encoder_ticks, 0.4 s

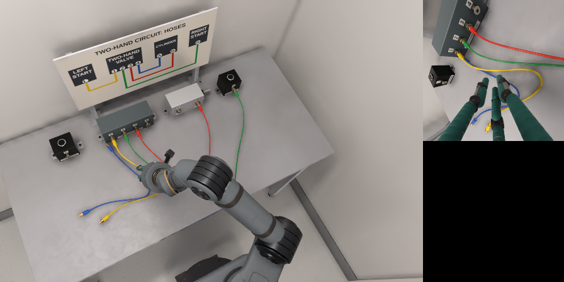R joints 55 -87 49 114 27 -18 -158, 583 107 73, 49 19 -85, -8 -96 -26, 24. Torso joints 817. Camera 175 185 1326, 30 -27 -91, -46 -88 11
2673,1056,2608,3345,2357,1842,250,24,817

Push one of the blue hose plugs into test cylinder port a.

2618,1105,2655,3370,2316,1762,343,24,817
